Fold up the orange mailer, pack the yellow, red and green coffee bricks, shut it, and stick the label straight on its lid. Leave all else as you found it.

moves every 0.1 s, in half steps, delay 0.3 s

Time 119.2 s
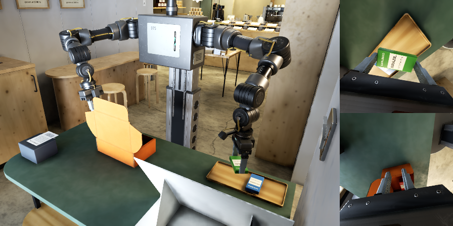C524 R412630531521597487555499583030e368550590 L572647453500600499496501600099e606543490

L404482543500462500500e443498472
L406484544502464500500e440504474
L404486543502468500500e434504474
L403490545500472500500e424502474
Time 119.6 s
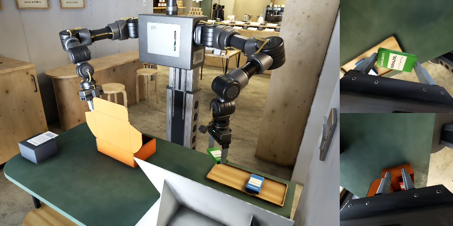C524 R412630531521597487555499583030e368550590 L551643462500600499468501595099e598542485

L403496545500476500500e411498475
L401498545500480500500e407500478
L401500545500482502500e409502483
L403500545500482502500
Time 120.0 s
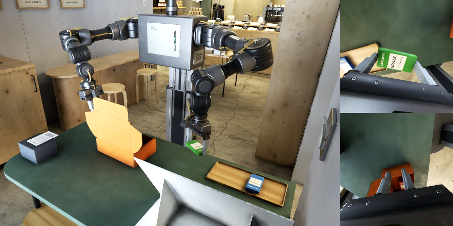C524 R412630531521597487555499583030e368550590 L531641472500600500446500584099e584543480

L404498543500482500500
L403500545502482500500
L403502545500484500500
L401502545500484500500
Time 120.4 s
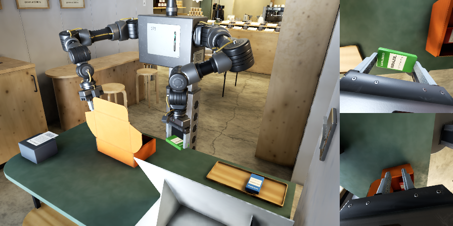C524 R412630531521597487555499583030e368550590 L510640481500600500435500576099e564543476

L404502543500484500500
L401500545500482500500
L403500545500482502500
L408506542500484502500e406498532
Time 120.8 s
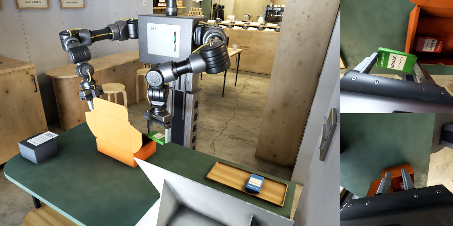C524 R412630531521597487555499583030e368550590 L490641491500600500426500567099e543546477

L434530530500490500500e423510531
L463552516500494500500e453530524
L488560507
L498552500
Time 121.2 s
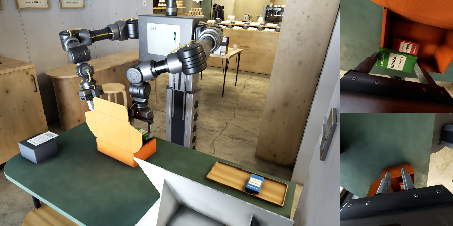C524 R412630531521597487555499583030e368550590 L469642500500600500418500557099e522548483

L500536498
L502522500
L500508502
hold
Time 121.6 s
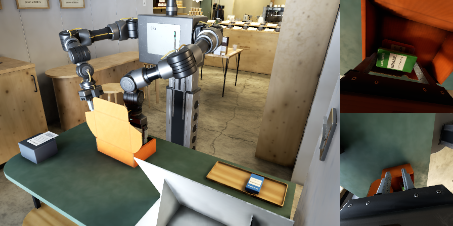C524 R412630531521597487555499583030e368550590 L464653502500600500416500555099e515555487

hold
hold
L500500500500500500511
hold
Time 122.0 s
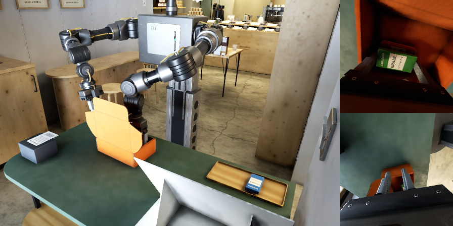C524 R412630531521597487555499583030e368550590 L464656502500600500416500555099e515557487

hold
hold
L502484500
L504456501
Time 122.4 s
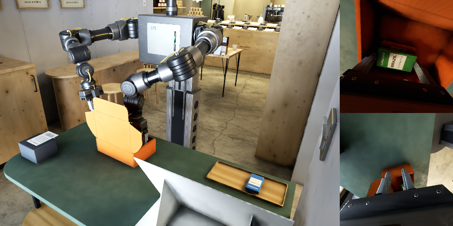C524 R412630531521597487555499583030e368550590 L464656502500600500416500555110e515557487

L502434500
L503426503
L503444503
L500472500
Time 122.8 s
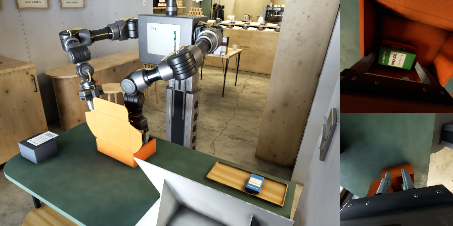C524 R412630531521597487555499583030e368550590 L465652502500600500416500555110e516554486

hold
L500500500
hold
R500500500500500500470 L505498497502488500460
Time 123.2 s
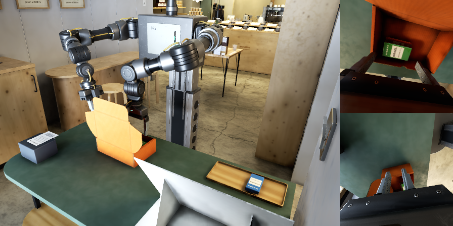C524 R412630531521597487555499583030e368550590 L465640503500600500416500555110e517547485

L511496486510468502460
L517496479516452504460
L522498476518446504460
L521498478518446504460
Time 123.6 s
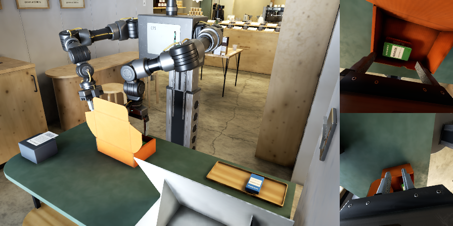C524 R412630531521597487555499583030e368550590 L465640502500600501415500552107e518547484

L519496480518448504460
L517494479516448504460
L518494477516448504465
L518494475518446504500
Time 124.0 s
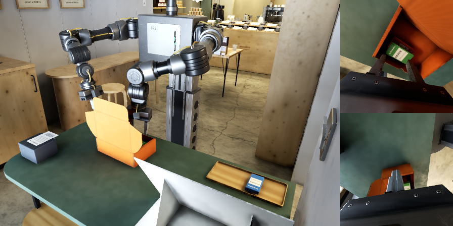C524 R412630530521597488555499583000e368550590 L469640498495599512402493517050e529550481

L518496477518446504500e557510493
L518496477518448504500
L516494477518448504500
R500500502 L516494475518448504500
